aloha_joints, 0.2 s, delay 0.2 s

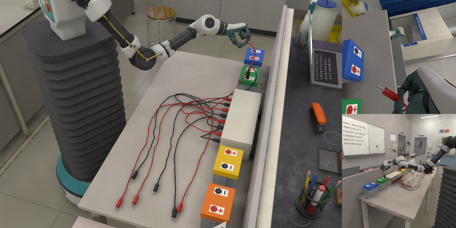R joints 23 22 84 -16 -45 -4, 605 -487 241, 33 -65 -69, 93 10 36, 0, tips 18 36 106, 19 53 108, 7 45 62, -10 42 56, -22 41 51. Torso joints 412. Base. Camera -456 -1343 1019, 44 59 -67, 81 -59 0
[0.394, 0.390, 1.469, -0.277, -0.781, -0.074, 0.00, 0.018, 0.036, 0.106, 0.019, 0.053, 0.108, 0.007, 0.045, 0.062, -0.010, 0.042, 0.056, -0.022, 0.041, 0.051, 0.412, 0.000, 0.000, 0.000]

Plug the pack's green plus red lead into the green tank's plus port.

[0.396, 0.328, 1.244, -0.842, -0.573, 0.162, 0.00, 0.018, 0.041, 0.103, 0.019, 0.049, 0.105, 0.007, 0.045, 0.062, -0.010, 0.042, 0.056, -0.021, 0.041, 0.052, 0.412, 0.000, 0.000, 0.000]
